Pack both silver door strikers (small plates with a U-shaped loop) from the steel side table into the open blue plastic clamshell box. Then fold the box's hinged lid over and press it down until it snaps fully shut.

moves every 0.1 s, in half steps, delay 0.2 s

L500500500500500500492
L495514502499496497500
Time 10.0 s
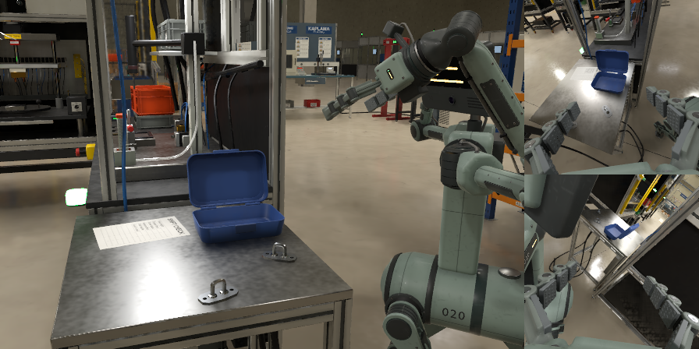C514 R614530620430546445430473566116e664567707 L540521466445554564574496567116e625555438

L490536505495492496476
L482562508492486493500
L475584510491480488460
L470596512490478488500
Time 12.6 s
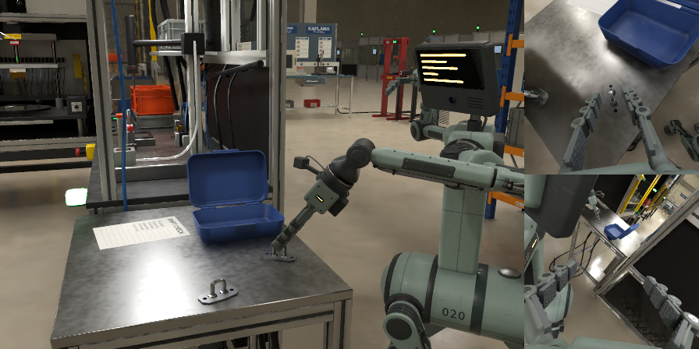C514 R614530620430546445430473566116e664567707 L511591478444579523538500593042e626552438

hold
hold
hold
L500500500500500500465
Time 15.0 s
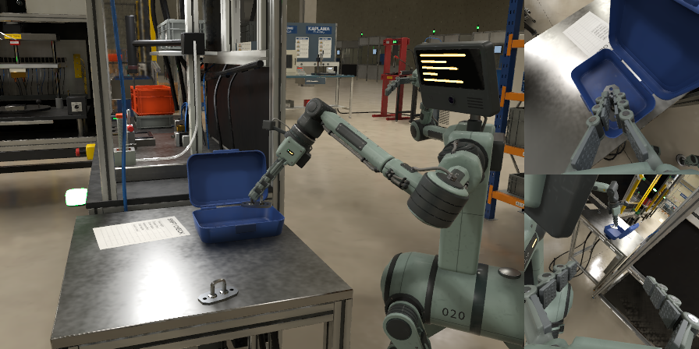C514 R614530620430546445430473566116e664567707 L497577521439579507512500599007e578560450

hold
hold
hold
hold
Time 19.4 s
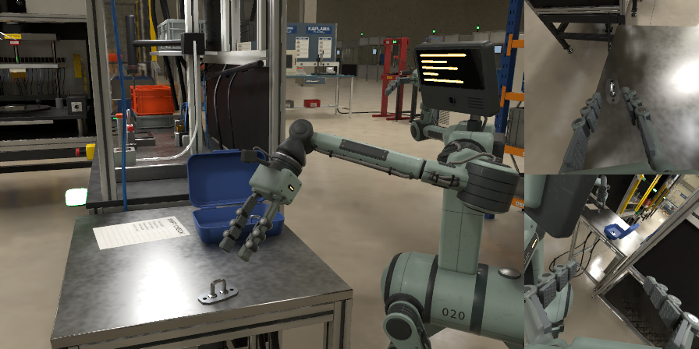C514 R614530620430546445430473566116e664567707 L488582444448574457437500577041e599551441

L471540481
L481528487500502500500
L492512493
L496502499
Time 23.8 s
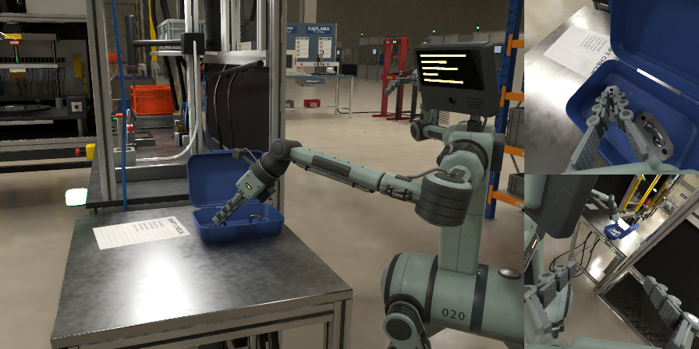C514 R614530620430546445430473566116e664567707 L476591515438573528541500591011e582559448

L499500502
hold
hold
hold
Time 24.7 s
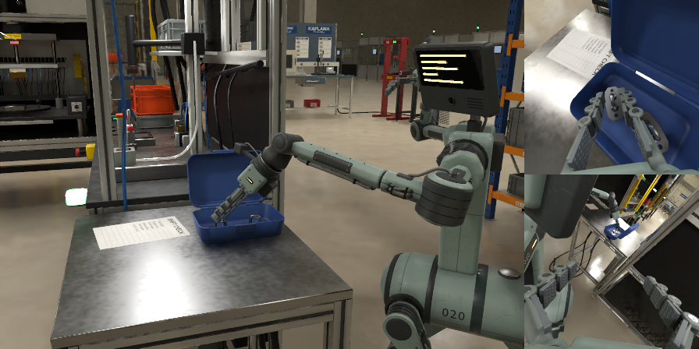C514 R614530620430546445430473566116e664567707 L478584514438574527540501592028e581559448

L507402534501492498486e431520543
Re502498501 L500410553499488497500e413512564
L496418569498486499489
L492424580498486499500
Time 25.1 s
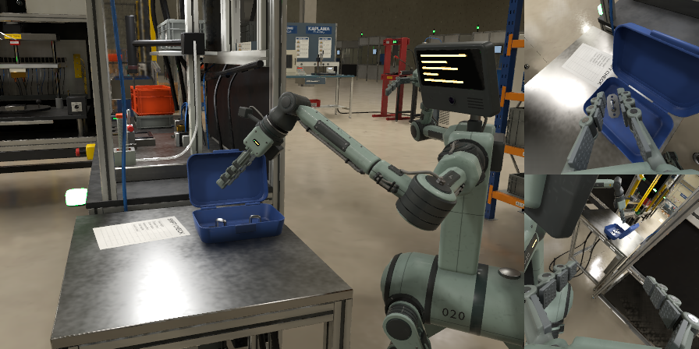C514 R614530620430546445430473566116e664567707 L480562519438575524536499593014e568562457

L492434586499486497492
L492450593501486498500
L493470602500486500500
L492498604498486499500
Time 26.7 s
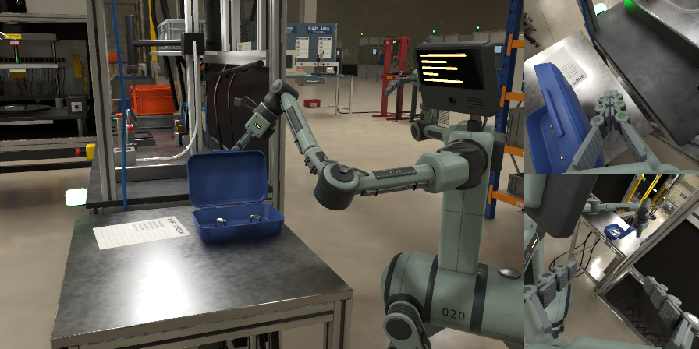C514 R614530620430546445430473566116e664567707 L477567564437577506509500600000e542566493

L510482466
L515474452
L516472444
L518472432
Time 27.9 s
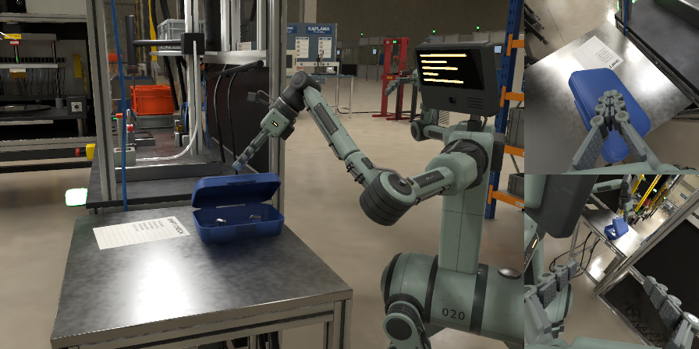C514 R614530620430546445430473566116e664567707 L488562522437577506509500600000e565563459

L514558445
L509552463
L505542481
L503532492
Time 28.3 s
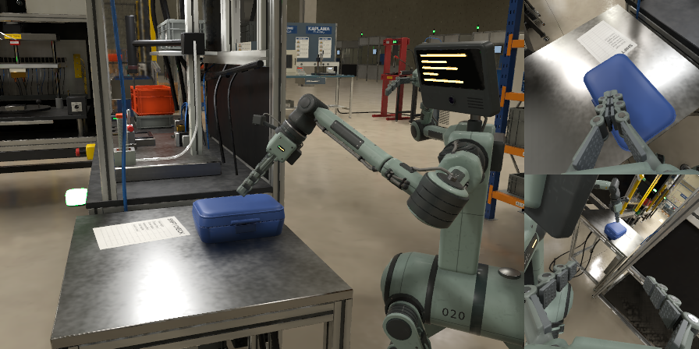C514 R614530620430546445430473566116e664567707 L491574510437577506509500600000e582558447

L501522498
hold
L500514500
hold
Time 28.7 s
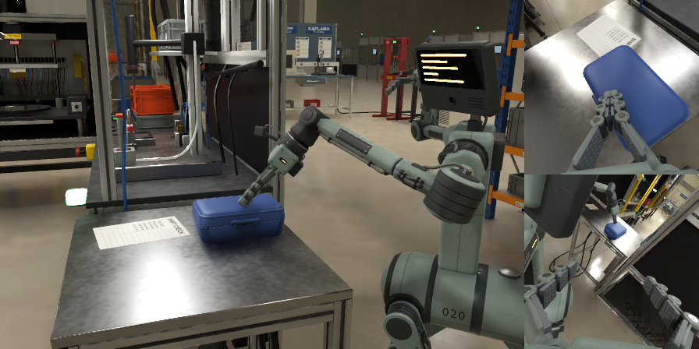C514 R615530620430546445430473566116e664567707 L491578509436576506509500600000e586557446

hold
L500492500
L504466499499500497535
L522438497
L546424496500500500540
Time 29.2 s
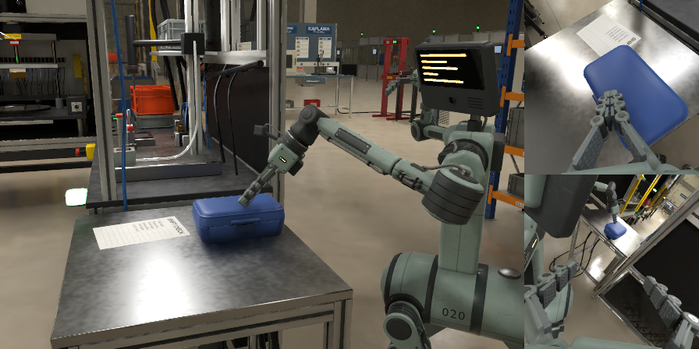C514 R614530620430546445430473566116e664567707 L491575509437577506509500600000e584558447

L560426494500500500540
L564434494498500499540
L553450494498500499540
L537466497501500498540
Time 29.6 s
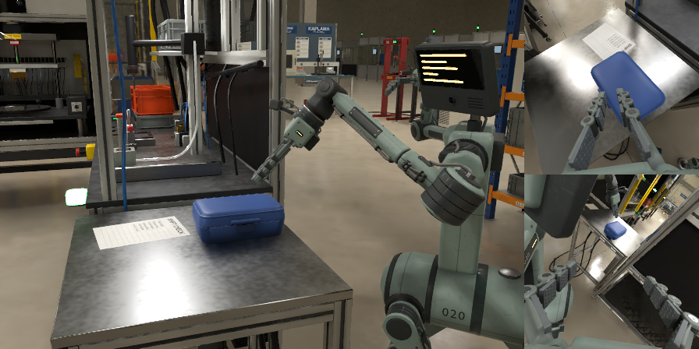C514 R614530620430546445430473566116e664567707 L503559508436577506510500600034e585557446

L518484498501498498540
L504494499500500500540
L500500500500500500540
L500500500500500500533
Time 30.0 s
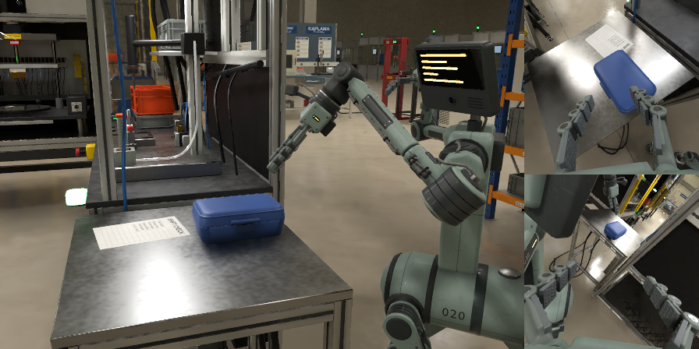C514 R614530620430546445430473566116e664567707 L508554507437577506509500600083e585557446

hold
hold
hold
hold
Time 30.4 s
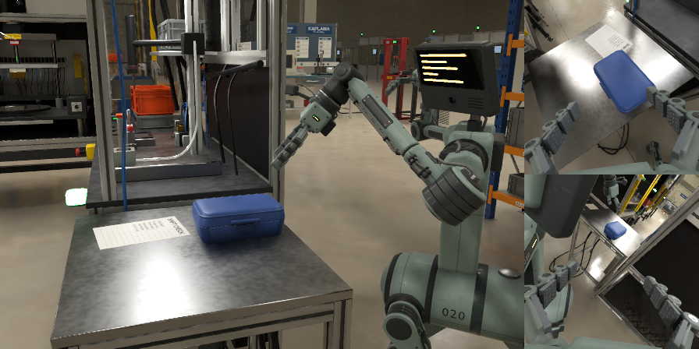C514 R614530620430546445430473566116e664567707 L509554508437577506510500600116e585557446

hold
hold
hold
hold
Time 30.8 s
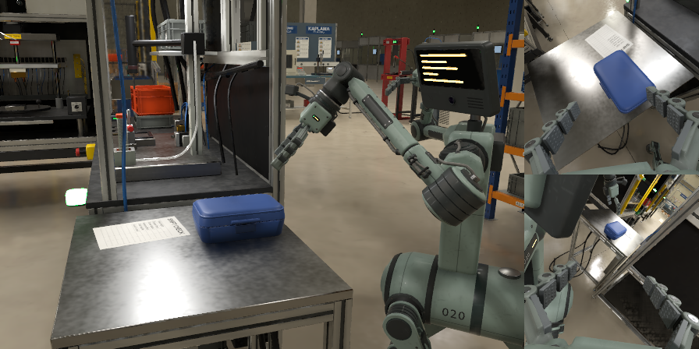C514 R614530620430546445430473566116e664567707 L508554508437577506509500600116e585557446

hold
hold
hold
hold
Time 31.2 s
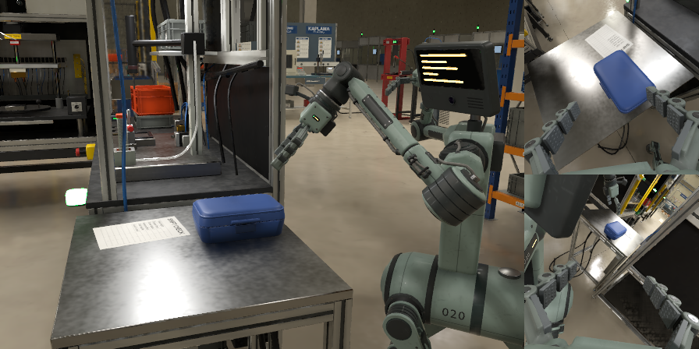C514 R614530620430546445430473566116e664567707 L508554508437577506509500600116e585557446

done
